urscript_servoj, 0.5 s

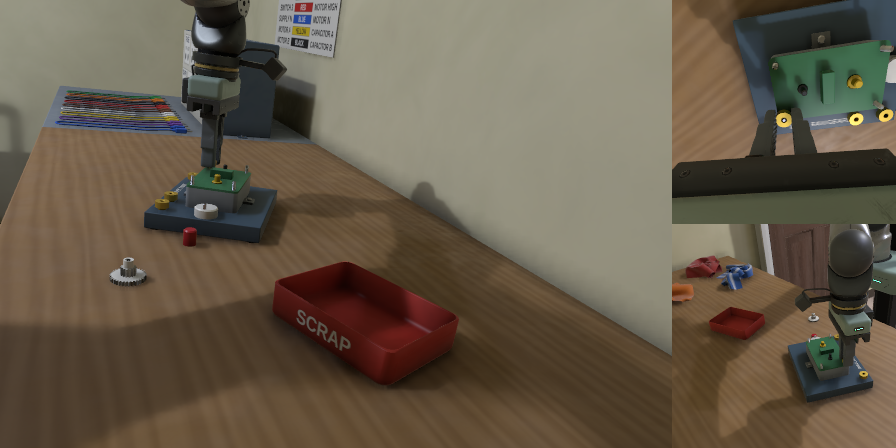R joints -24 62 27 51 -25 72 -107, 611 401 71, 0 0 -100, -46 -89 0, 16. Torso joints 452. Camera 449 -385 256, 42 85 -32, 91 -40 14
servoj([-0.4196, 1.0803, 0.4784, 0.8819, -0.4436, 1.2617, -1.8601])
rq_move(219)
set_torso([0.452])

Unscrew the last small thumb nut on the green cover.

servoj([-0.3818, 1.1000, 0.5800, 0.8844, -0.5394, 1.2767, -2.4497])
rq_move(255)
